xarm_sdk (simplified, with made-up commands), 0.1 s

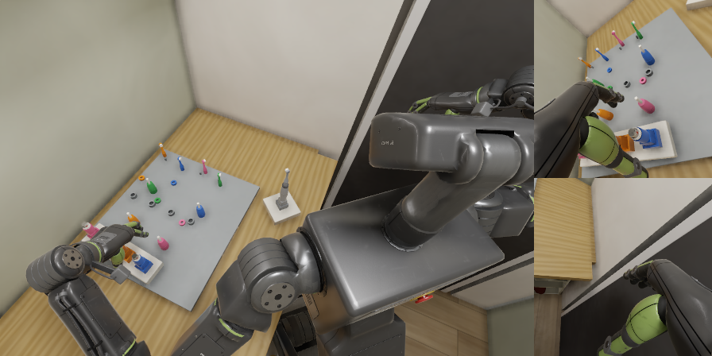R 284 -318 350, 1 0 -100, 96 29 0, 96, tips 15 -12 123, 21 106 124, 4 106 125, -13 107 122, -28 104 102. L 253 509 153, 1 0 -100, -87 50 0, 96, tips 15 12 123, 23 -103 125, 6 -103 126, -10 -41 66, -22 -40 59. Base. Camera -83 285 848, 54 -22 -81, -31 -95 5
right.set_servo_cartesian([283.8, -317.6, 350.5, 179.7, 0.3, 106.9])
right.set_gripper_position(850)
right.move_thumb(15.0, -12.0, 123.1)
right.move_index(21.1, 105.7, 124.2)
right.move_middle(4.0, 106.3, 125.3)
right.move_ring(-12.5, 106.7, 121.6)
right.move_little(-28.1, 104.4, 102.2)
left.set_servo_cartesian([253.1, 508.8, 153.2, -179.8, 0.4, -119.7])
left.set_gripper_position(850)
left.move_thumb(14.8, 11.8, 123.1)
left.move_index(22.8, -103.3, 125.1)
left.move_middle(5.8, -102.6, 125.6)
left.move_ring(-9.8, -40.6, 65.7)
left.move_little(-21.8, -39.7, 58.6)
base.move(0.0, 0.0, 0.0)

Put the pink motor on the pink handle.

left.move_thumb(14.6, 12.5, 123.5)
left.move_index(23.4, -105.9, 124.0)
left.move_middle(6.3, -105.9, 125.5)
left.move_ring(-9.9, -40.1, 65.4)
left.move_little(-20.9, -39.7, 59.2)
